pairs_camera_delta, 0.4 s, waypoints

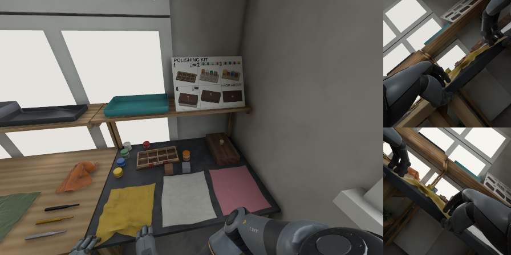R -200 469 611, -23 26 94, -26 -95 20, 16, tips 17 35 122, 25 66 124, 6 68 124, -14 62 121. L -392 491 582, -4 24 97, -4 97 -25, 25, tips 17 -32 123, 26 -74 125, 6 -73 125, -14 -67 121. Base. Head -25 32. Camera 720, 0 -85 -53

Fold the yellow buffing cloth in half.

R: position x=+0 y=+1 z=+1 rotation rx=-0.1 ry=+0.1 rz=+0.1 grip=-4 thumb thumb_x=+0 thumb_y=+1 thumb_z=+0 index index_x=+0 index_y=-4 index_z=+0 middle middle_x=+0 middle_y=-1 middle_z=-1 ring ring_x=+0 ring_y=+0 ring_z=+1 | L: position x=+0 y=+1 z=+1 rotation rx=-0.1 ry=+0.1 rz=+0.0 grip=-25 thumb thumb_x=+3 thumb_y=-21 thumb_z=-7 index index_x=-1 index_y=+16 index_z=-3 middle middle_x=+0 middle_y=+8 middle_z=-2 ring ring_x=+0 ring_y=+0 ring_z=+0 | base forward=+0 left=+0 turn_left=+0.0
